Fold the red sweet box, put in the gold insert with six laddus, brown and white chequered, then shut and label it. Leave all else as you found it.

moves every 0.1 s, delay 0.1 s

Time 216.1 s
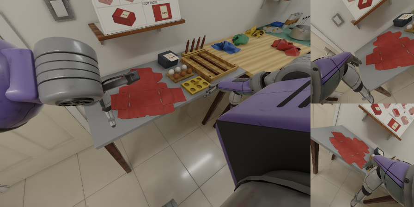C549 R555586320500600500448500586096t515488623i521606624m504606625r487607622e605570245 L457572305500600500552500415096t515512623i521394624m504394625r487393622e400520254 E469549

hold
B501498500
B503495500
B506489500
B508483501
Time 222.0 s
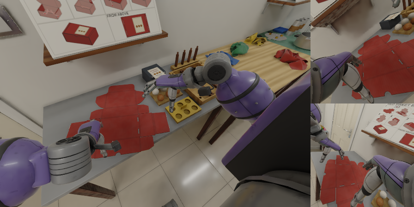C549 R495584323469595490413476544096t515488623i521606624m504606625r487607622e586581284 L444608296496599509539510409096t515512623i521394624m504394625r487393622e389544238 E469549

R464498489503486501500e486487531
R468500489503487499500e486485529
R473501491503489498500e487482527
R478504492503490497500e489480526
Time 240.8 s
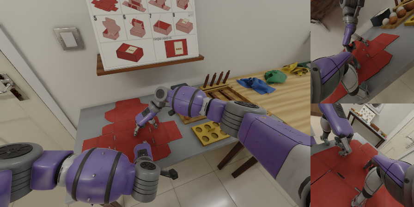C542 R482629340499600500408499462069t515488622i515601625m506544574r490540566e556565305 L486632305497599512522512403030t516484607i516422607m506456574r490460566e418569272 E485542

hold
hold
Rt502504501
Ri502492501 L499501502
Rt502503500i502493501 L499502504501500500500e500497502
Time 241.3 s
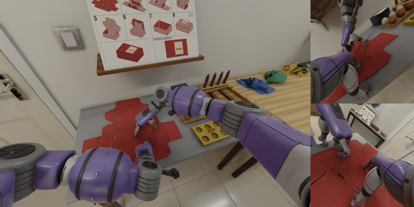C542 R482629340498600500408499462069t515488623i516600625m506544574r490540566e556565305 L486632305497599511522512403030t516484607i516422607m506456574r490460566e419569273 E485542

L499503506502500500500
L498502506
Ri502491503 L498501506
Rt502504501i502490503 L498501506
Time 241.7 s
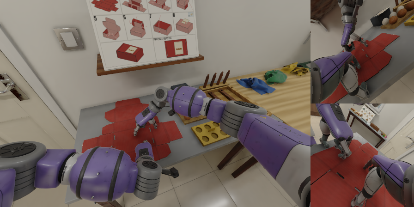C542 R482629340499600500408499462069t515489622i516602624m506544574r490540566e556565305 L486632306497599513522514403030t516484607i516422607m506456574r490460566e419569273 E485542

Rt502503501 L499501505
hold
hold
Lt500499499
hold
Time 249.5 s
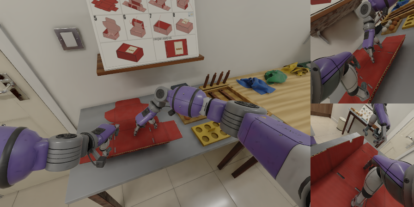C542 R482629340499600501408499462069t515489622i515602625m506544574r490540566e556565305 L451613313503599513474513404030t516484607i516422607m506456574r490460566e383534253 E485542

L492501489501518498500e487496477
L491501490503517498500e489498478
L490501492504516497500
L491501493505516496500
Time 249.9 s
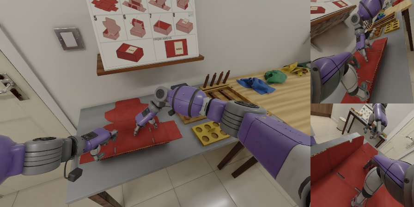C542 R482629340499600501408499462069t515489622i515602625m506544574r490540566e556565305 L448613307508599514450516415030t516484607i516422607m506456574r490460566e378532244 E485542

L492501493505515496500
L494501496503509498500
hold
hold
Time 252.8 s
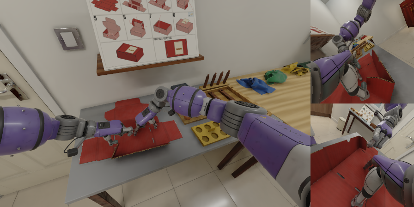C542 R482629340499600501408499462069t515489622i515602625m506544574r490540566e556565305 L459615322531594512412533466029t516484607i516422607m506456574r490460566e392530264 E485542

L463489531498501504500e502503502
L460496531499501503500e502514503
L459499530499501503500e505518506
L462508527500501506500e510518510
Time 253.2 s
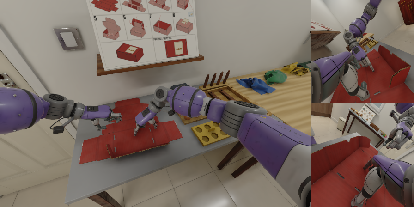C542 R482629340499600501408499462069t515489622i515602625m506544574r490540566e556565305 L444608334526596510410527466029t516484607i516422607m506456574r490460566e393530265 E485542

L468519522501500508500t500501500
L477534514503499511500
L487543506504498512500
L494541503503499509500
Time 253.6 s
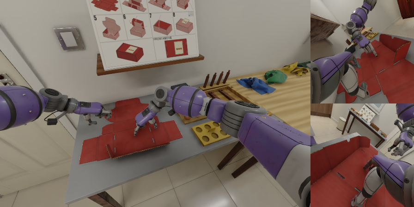C542 R482629340499600501408499462069t515489622i515602625m506544574r490540566e556565305 L430615342515598511407518467030t516484607i516422607m506456574r490460566e397537269 E485542

L498529502
L500521501
L501514501501499500500
hold
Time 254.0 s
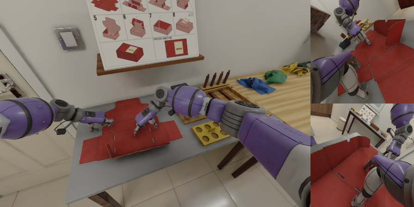C542 R482629340499600501408499462069t515489622i515602625m506544574r490540566e556565305 L428630343507599513406511467030t516484607i516422607m506456574r490460566e401546271 E485542

L500502501500500500500
hold
hold
L499502501
hold
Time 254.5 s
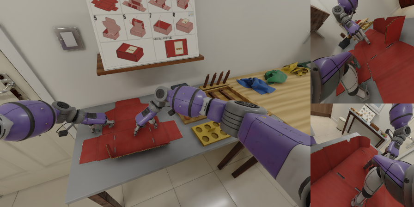C542 R482629340499600501407499462069t515489622i515602625m506544574r490540566e556565305 L428631343507599514407512466030t516484607i516422607m506456574r490460566e401546271 E485542

hold
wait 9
L502503501500500499500
L504505502501500498500
L504505502
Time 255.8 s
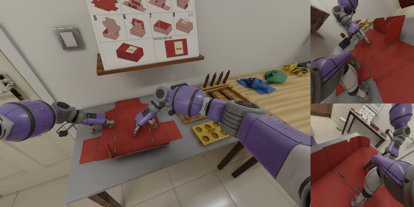C542 R482629340499600501408499462069t515489622i515602625m506544574r490540566e556565305 L429631343508599514407512466030t516484607i516422607m506456574r490460566e401547271 E485542

L504502503
L505501502
L504501502
L502501502
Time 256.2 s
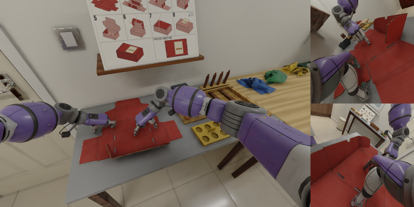C542 R482629340499600501407499462069t515489622i515602625m506544574r490540566e556565305 L431632344509598515407514467030t516484607i516422607m506456574r490460566e402548271 E485542

Lt500499500
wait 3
L502502502
L502501502
L502497502500500498500t499498499
L502493502501500496500
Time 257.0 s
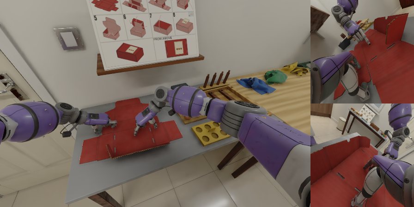C542 R482629340499600501407499462069t515489622i515602625m506544574r490540566e556565305 L431632344509598515407513467031t516485608i516422607m506456574r490460566e402548271 E485542

L503489502501500496500
L505486502501500497500
L508484503501501497500
L511483504t499497498
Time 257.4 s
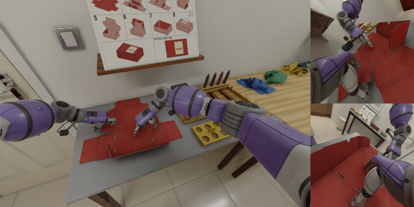C542 R482629340499600501408499462069t515489622i515602625m506544574r490540566e556565305 L432626344513598517407518467031t516485607i516422607m506456574r490460566e400546270 E485542

Ri502490503 L514485505500500497500
L516488506500500497500
L518491506501501496500
L519495506501501495500
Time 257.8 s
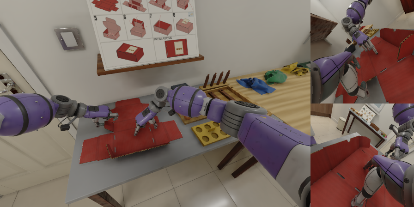C542 R482629340499600501408499462068t515489622i515601625m506544574r490540566e556565305 L437619346517597518408522467028t516482606i516422607m506456574r490460566e399541270 E485542

Ri503491502 L521500507502501494500
L524504508502501493500t499502500
Ri503492502 L524510508502501493500
L521515507502501493500t500504501
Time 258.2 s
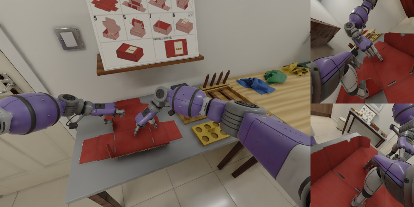C542 R482629340499600501408499462069t515489622i515602625m506544574r490540566e556565305 L447617348525595520410530469026t515480605i516422607m506456574r490460566e401543271 E485542

L516515506503501492500t501503501
L511512504503500491500t501503501
Ri503491502 L508512503503500493500
L505511502502501495500
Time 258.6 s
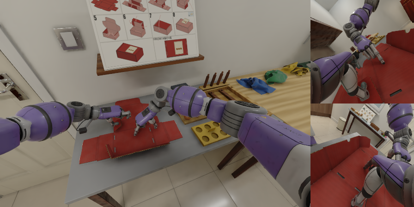C542 R482629340499600501408499462068t515489622i515602625m506544574r490540566e556565305 L454623350536590524414542472031t516485607i516422607m506456574r490460566e406555272 E485542

L502507502
Ri502490503
hold
hold
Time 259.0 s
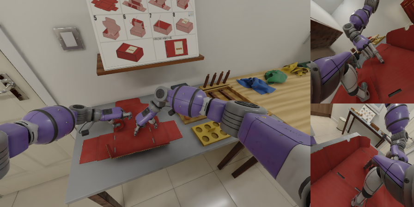C542 R482629340499600501408499462068t515489622i515602625m506544574r490540566e556565305 L455625350538589524415544473031t516485607i516422607m506456574r490460566e408557273 E485542

Lt500499499
Ri503491502
hold
Ri503492502 L500501501
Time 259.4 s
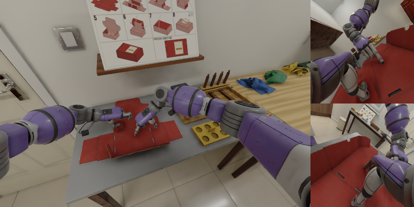C542 R482629340499600501408499462068t515489622i515602625m506544574r490540566e556565305 L455625350538589524415544473030t516484607i516422607m506456574r490460566e408557273 E485542

Rt500514503i500491502 L501495501499499502500t499507508i499495508
Rt500517500i500488501 L501484502498499506500t499514515i499489516
Rt500520494i500486497 L495477500494499510500t498517516i499488516
Rt501519493i501485496 L483477495489499511500t494517509i500484509e492457505
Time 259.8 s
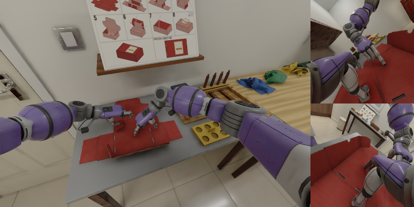C542 R482629340500600501408500462067t514491622i514603624m506544574r490540566e556565305 L455620350533592523412538471044t515494619i515413620m506456574r490460566e406552273 E485542

R501513497t501518490i501480492 L475480488487500512500t500514502i500488502
R504502499t501509490i503477487 L475481481488501513500i500489498
R511487501500503497500t501507491i502484494 L478483471490502515500t503506499e486460490
R518469503500508498500i501493493 L483487462492503516500e482465483
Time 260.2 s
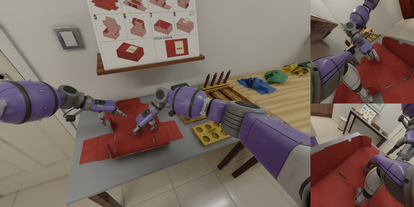C542 R483629338501600500407501462035t516512611i516581611m506544574r490540566e557565304 L445611342514599506407515466068t514510623i515398625m506456574r490460566e402534272 E485542

R529466507501510500500t500510497i501492500m500500499r500500499 L498498462495503513500e486478486
R537475511501508502500t499501499i500498497m500499500r499500500 L518514470497502508500e495496495
R542487515500505505500t500499500m500500501r500500501 L526530480e504511505
R545499518501503507500m500500501r500500501 L521541490499501501500e509524510
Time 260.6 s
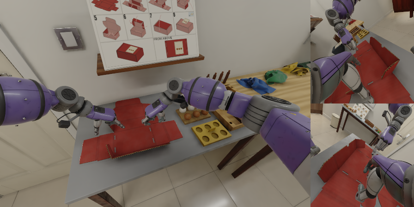C542 R498616344498600501403498475027t516518607i516577608m506543574r490540566e573559302 L447615327498600500405498469071t515513623i515396624m506456574r490460566e397526268 E485542

R545508519502501508500 L511537495
R545512519502500508500 L504518498
R539519516502499506500
R528530512502499504500 L500501500
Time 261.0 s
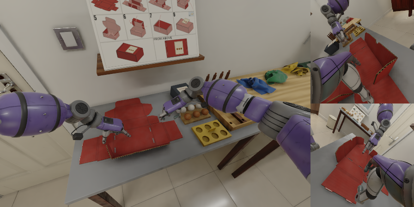C542 R515620351488599504404489475030t516516607i516578608m506544575r490540566e580560297 L450625326498600499405498469071t515513623i515396624m506456574r490460566e399532270 E485542

R515529507
R506516503501500500500
hold
hold
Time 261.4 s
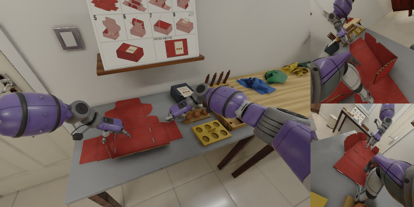C542 R521628353485599506404487474030t516516607i516578608m506544575r490540566e578565296 L450625326498600500405498469071t515513623i515396624m506456574r490460566e399532270 E485542

R500501499
hold
hold
L501500499
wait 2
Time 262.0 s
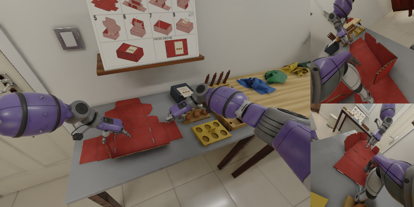C542 R521629353485599506404487474030t516516607i516578608m506544575r490540566e578565296 L450625326498600499405498469071t515513623i515396624m506456574r490460566e399532270 E485542

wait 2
L500502500
L500510500
L500519500
L500522500
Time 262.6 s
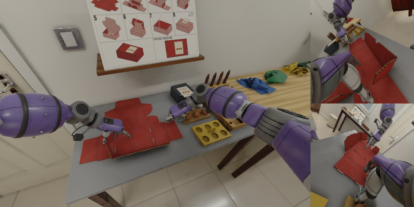C542 R521629353485599506404487474030t516516607i516578608m506544575r490540566e578565296 L450627326498600499405498469071t515513623i515396624m506456574r490460566e399533270 E485542

L499519500
L499519499i500499500
L499518499t500498501
L498517498
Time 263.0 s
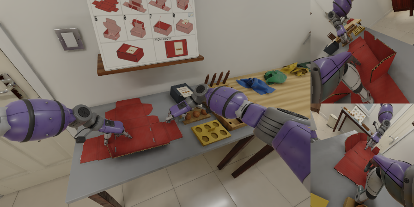C542 R521629354485599506404487474030t516516607i516578608m506544575r490540566e578565297 L450630327500600501405500469073t515514622i515395624m506456574r490460566e399538271 E485542

L498516498t500497501i500498499
hold
L499516498
hold
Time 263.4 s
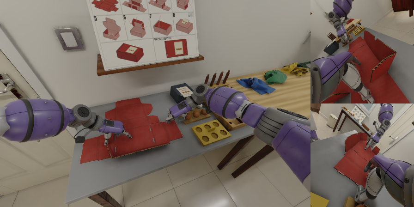C542 R521629354485599506404487474030t516516607i516578608m506544575r490540566e578565297 L450630327500600501405500469073t516513623i516394624m506456574r490460566e399538271 E485542

hold
Lt499497501
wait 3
Li499500500
Lt499496501
Li499502500
Li499503500
Li500504501
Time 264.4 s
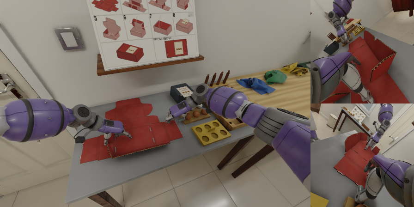C542 R521629354485599506404487474030t516516607i516578608m506544575r490540566e578565297 L450630327500600501405500469073t515513623i515394623m506456574r490460566e399537271 E485542

Li500506502
Li500508503
Lt499494502i500510503
Li500511503
Li500512503
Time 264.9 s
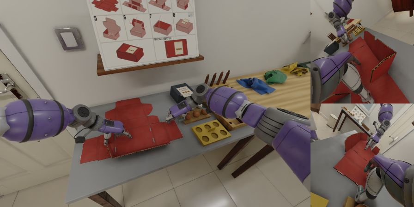C542 R521629354485599506404487474030t516516607i516578608m506544575r490540566e578565297 L450629327500600501405501469073t515514622i515395624m506456574r490460566e399538271 E485542

Lt499493502i500513503
L498516498i500513503
Lt499492502
hold
hold
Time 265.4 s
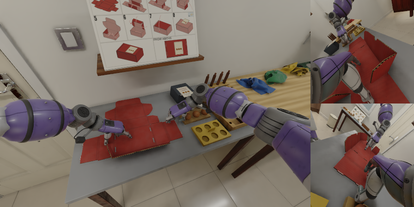C542 R521629354485599506404487474030t516516607i516578608m506544575r490540566e578565297 L451629327501600501405501469073t515514622i515396624m506456574r490460566e399538271 E485542

Lt499491503
hold
Lt499490503
Lt499490503
Lt499490503
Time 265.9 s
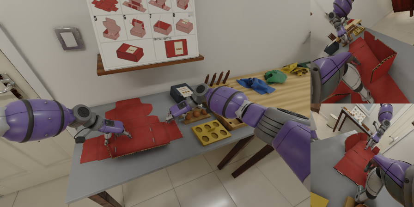C542 R521629354485599506404487474030t516516607i516578608m506544575r490540566e578565297 L451629327501600501405501469073t515514622i515396624m506456574r490460566e399538271 E485542

Lt499489503
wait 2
Lt499489503
hold
Lt499488503
R501501494
R505500477500501501500
R508502466
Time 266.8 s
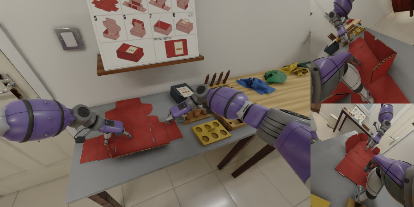C542 R521628351485599506404487474030t516516607i516578608m506544575r490540566e580565296 L451629327501600501405501469073t515513623i515396624m506456574r490460566e399538271 E485542

R509507465500501501500 Lt499487503
R505511475
R502512488500500500500
R499509498500500499500
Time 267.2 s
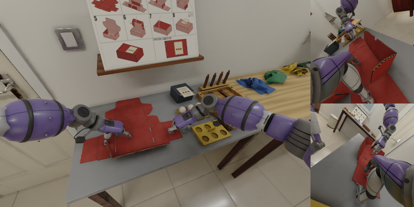C542 R524631338485599507404487476030t516516607i516578608m506544575r490540566e592565287 L450629327500600501405501469072t515513623i515395624m506456574r490460566e399538271 E485542

Lt500486503
R499503502 Lt500487503
Lt499488503
Lt499489503
Rt499500500 Lt499490502
Lt499491502
Lt499492501
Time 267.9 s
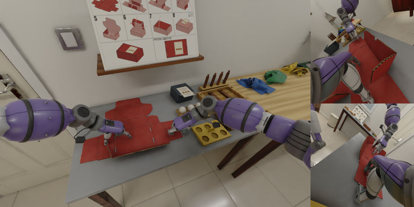C542 R524633338486599507404488476030t516516607i516578608m506544575r490540566e592565286 L450629327501600501405501469073t515514622i515395624m506456574r490460566e399538271 E485542

Lt499493501
Rt500499500 Lt499494501
R499501501
R497501500499499501500
R496501500
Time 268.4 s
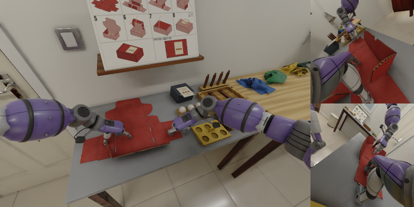C542 R524632337486599507404488476030t516516607i516578608m506544575r490540566e592565286 L450629327500600501405501469073t515514622i515395624m506456574r490460566e399538271 E485542

R495501500
R494501500
R494501501
Rt500501500 Lt498494501
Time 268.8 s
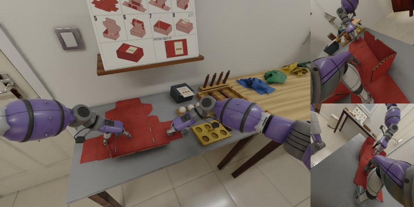C542 R522632337485599507404487475031t516515607i516578608m506544575r490540566e591566286 L450629327500600501405501469073t515514622i515395624m506456574r490460566e399538271 E485542

R496502500
Rt499503499
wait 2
R495502500t499504499
R494501500
R494497500499499503500
R494492500498499505500t499505498
